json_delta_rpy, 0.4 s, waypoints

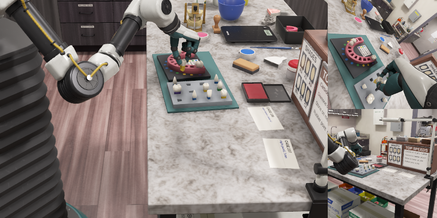R 466 -407 119, 1 -6 -100, 98 -21 2, 6, tips 15 31 124, 16 59 125, 7 45 63, -10 43 56, -22 42 51. Base. Camera -489 -1150 706, 64 55 -54, 66 -75 1

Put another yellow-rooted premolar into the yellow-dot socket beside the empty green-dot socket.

{"arm": {"position": {"x": 80.9, "y": 53.1, "z": -0.6}, "rotation": {"roll": 0.2, "pitch": 0.2, "yaw": 31.9}, "grip": 0.00, "thumb": {"thumb_x": 1.7, "thumb_y": 14.1, "thumb_z": -4.1}, "index": {"index_x": 2.0, "index_y": -13.9, "index_z": -5.0}, "middle": {"middle_x": 0.0, "middle_y": 0.0, "middle_z": -0.1}, "ring": {"ring_x": -0.4, "ring_y": 0.6, "ring_z": -0.2}, "little": {"little_x": 0.3, "little_y": 0.1, "little_z": -0.2}}}
